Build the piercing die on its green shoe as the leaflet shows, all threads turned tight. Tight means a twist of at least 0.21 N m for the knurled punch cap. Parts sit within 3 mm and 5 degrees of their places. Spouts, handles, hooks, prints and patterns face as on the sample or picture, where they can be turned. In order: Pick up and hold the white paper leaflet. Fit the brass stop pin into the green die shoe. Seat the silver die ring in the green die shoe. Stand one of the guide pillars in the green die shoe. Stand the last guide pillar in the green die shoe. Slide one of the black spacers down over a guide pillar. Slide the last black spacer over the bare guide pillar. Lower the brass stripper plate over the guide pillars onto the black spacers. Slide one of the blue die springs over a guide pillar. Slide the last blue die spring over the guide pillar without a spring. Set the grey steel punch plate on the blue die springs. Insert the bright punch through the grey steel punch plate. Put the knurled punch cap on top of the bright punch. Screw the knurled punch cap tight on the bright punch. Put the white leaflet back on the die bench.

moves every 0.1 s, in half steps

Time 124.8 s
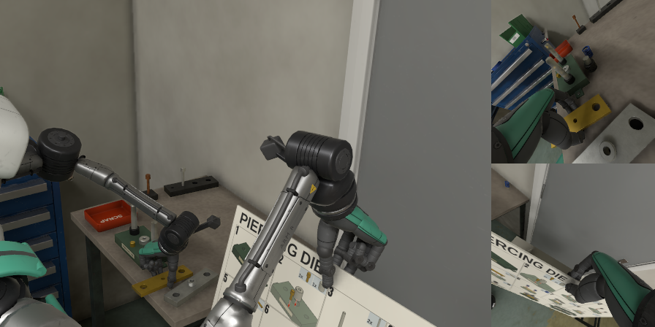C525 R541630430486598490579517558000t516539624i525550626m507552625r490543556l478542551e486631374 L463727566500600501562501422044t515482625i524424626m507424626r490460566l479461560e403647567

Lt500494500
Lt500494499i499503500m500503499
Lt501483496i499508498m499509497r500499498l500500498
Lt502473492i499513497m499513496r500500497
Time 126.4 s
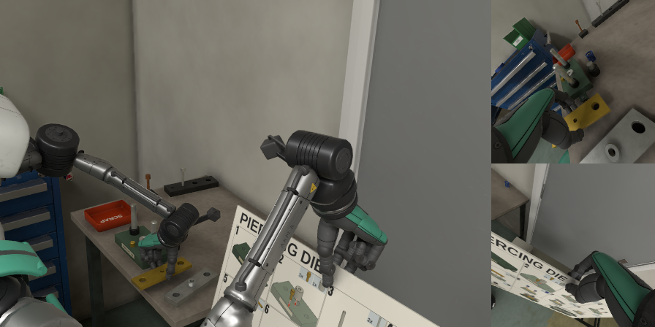C525 R541630431486598489579517558000t516539624i525550626m507552625r490543556l478542551e486631375 L462722566499600501563501422039t515479624i523426625m506426626r490459557l478459552e402645568

L498492499500502500500
L499478497500512500500i499514497r500498499
L498460499500522500500e488470508
L498440499500536500500e476456513
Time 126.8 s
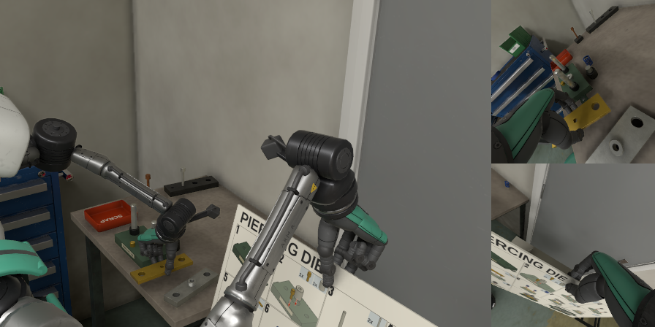C525 R541630431486598490579517558000t516539624i525550626m507552625r490543556l478542551e486631374 L462717566499600501553501415039t515479624i523426625m506426626r490457556l478458551e401642569

L498426499500546500500e466448517
L496424505500550500500
L493426510500552500500
L488436521500552500500
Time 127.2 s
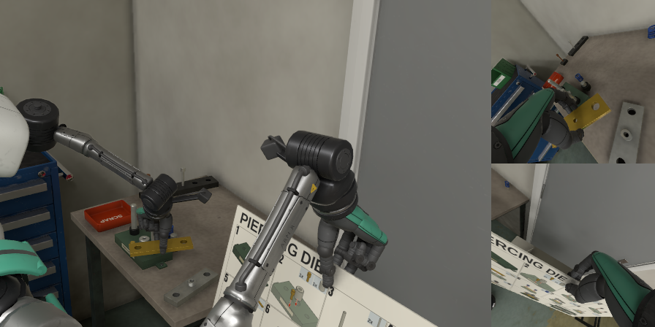C525 R541630431486598490579517558000t516539624i525550626m507552625r490543556l478542551e486631374 L462702568499600502517502402039t515479624i524426625m506426626r490457556l478458551e391632573

L483446532500552500500
L476456544498552499500e413480522
L471464555498552499500e403484519
L467472562500552500500
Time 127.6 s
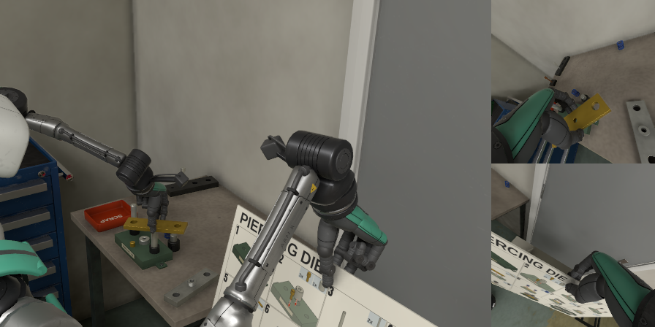C525 R541630431486598490579517558000t516539624i525550626m507552625r490543556l478542551e486631374 L457694579500600501478501402038t515479624i524426625m506426626r490457556l478458551e373628578

L466476566500552500500
L465478567500554500500
L465478567500554500500
L467482562500552500500
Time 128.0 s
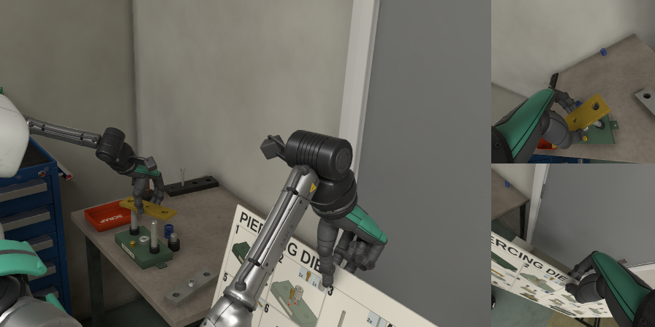C525 R541630431486598490579517558000t516539624i525550626m507552625r490543556l478542551e486631374 L449690593500600501442501418038t515479624i524426625m506426626r490457556l478458551e351631578

L472490556501550498500t501472492
L480504539501542498500
L488518521503534499500
L496522505502524501500
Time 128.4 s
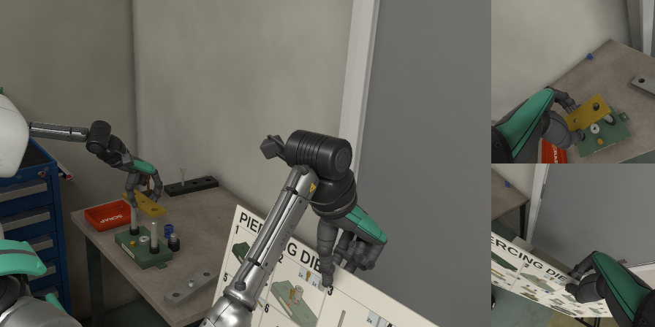C525 R541630431486598490579517558000t516539624i525550626m507552625r490543556l478542551e486631374 L446693601500600502421502439038t514479624i524426625m506426626r490457556l478458551e341635577

L498516499500512500500
L499506497
L498498499501502498500
hold
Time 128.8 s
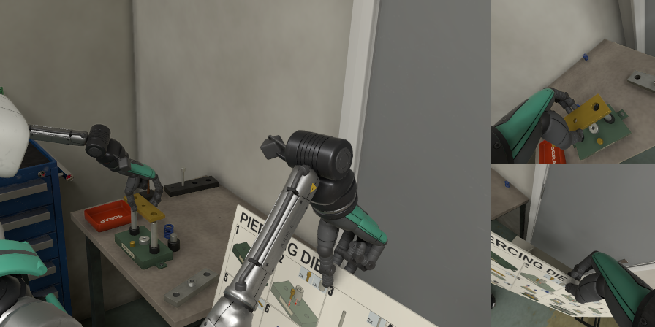C525 R541630431486598489579517558000t516539624i525550626m507552625r490543556l478542551e486631374 L446695601501600502419502442038t514479624i524426625m506426626r490457556l478458551e341636576

Rt510536480i492479489m497484490 L499494497500500500500
L499494497
hold
Ri492478488m498485491
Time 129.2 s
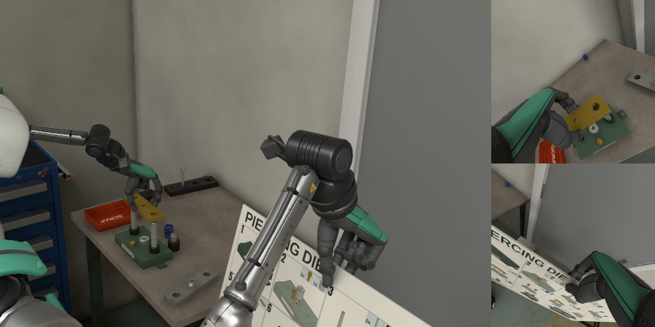C525 R541630431486598489579517558000t516539624i524550626m507551624r490543556l478542551e486631374 L446695601501600502419502441038t514479624i524426625m506426626r490457556l478458551e341636576

hold
hold
Rm499487493
L498496499
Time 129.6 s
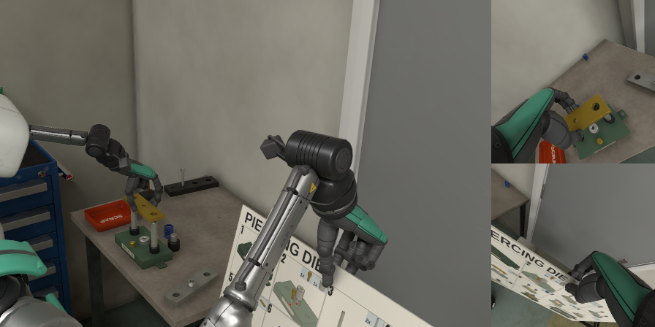C525 R541630431486598489579517558000t517539624i525550626m506551625r490543556l478542551e486631374 L446695601501600502419502441038t514479624i524426625m506426626r490457556l478458551e341636576

L499504497502498501500e505492503
Rm498486491 L499512497502496501500
L499508497502496501500
L498504499
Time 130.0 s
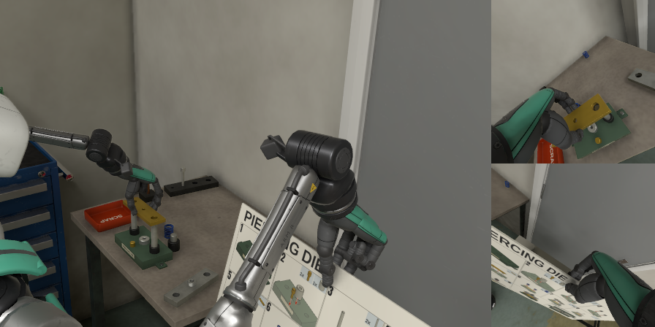C525 R541630431486598490579517558000t517539624i525550626m507551625r490543556l478542551e486631374 L446698601500600503420501440038t514479624i524426625m506426626r490457556l478458551e342635577

L499498497
L497496497t503472492m499515495
L496496498
L495498502
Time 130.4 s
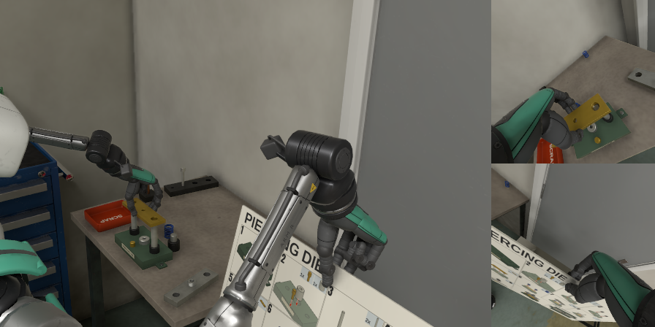C525 R541630431486598489579517558000t517539624i525550626m507551624r490543556l478542551e486631374 L446698600500600503420502440038t514479624i524426625m506426626r490457556l478458551e342636577

L498498504
L501498503
L500498500
L499498497
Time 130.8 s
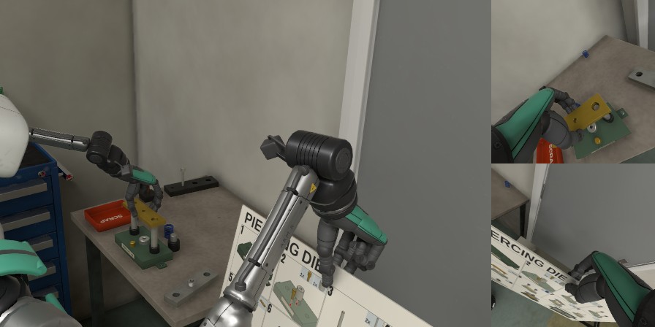C525 R541630431486598490579517558000t517539624i525550626m507551624r490543556l478542551e486631374 L446699601500600503420502440038t515479624i524426625m506426626r490457556l478458551e342636577

hold
hold
hold
hold
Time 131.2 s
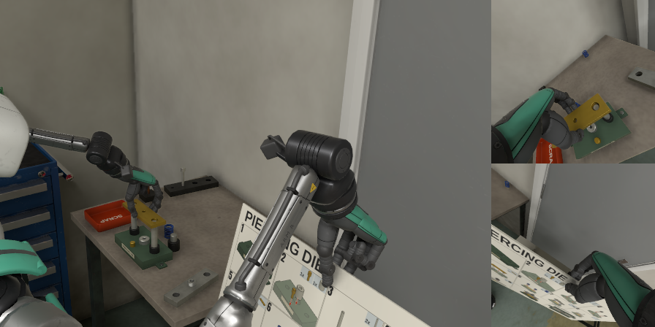C525 R541630431486598489579517558000t517539624i525550626m507551624r490543556l478542551e486631374 L446699601500600503420502440038t515479624i523426625m506426626r490457556l478458551e342636577

hold
L496494498
hold
hold
